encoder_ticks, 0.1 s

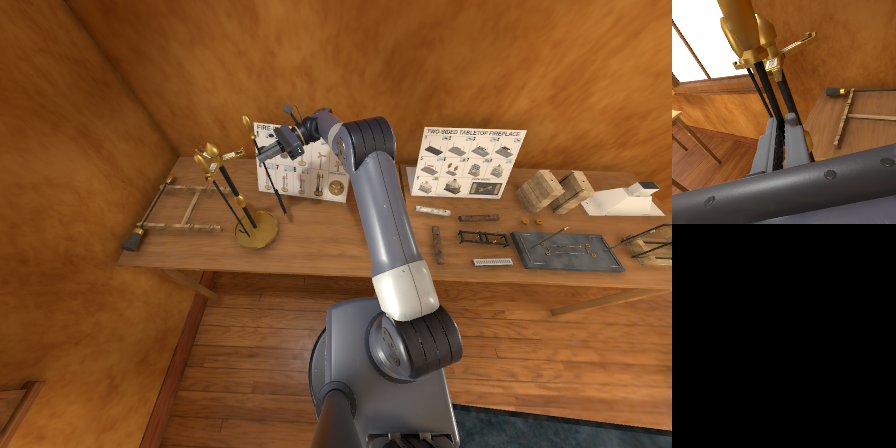R joints -17 66 43 76 98 -110, 562 391 364, -49 85 -19, 87 50 -4, 6. Torso joints 583. Base. Head 0 57. Camera 27 170 835, 53 -1 -85, 0 -100 1
1849,2800,2538,2908,3164,798,6,583,0,0,2048,2047,2700

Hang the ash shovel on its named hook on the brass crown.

1841,2815,2528,2941,3171,779,0,583,0,0,2048,2046,2700
